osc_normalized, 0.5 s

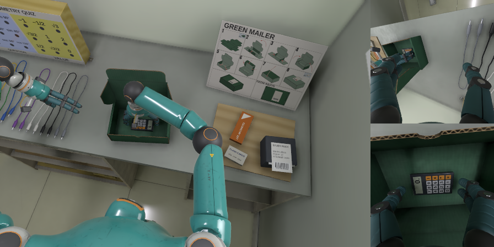R 538 -4 879, -1 2 -100, 6 100 1, 107, tips 0 -63 145, 12 60 147, -12 61 147. L 527 261 1023, -2 -44 -90, 30 85 -43, 125, tips 0 72 146, 12 -70 147, -12 -70 146. Base. Camera 84 -167 1855, 42 -2 -91, 1 -100 3

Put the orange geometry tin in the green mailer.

[-0.260, -0.206, 0.504, 0.000, 0.000, 0.000, -0.67, 0.000, 0.006, 0.000, 0.000, 0.000, 0.000, 0.000, 0.000, 0.000, 0.000, 0.000, 0.000, 0.000, 0.000, 0.000, -0.99, 0.000, 0.000, 0.000, 0.000, 0.000, 0.000, 0.000, 0.000, 0.000, 0.000, 0.000, 0.000]
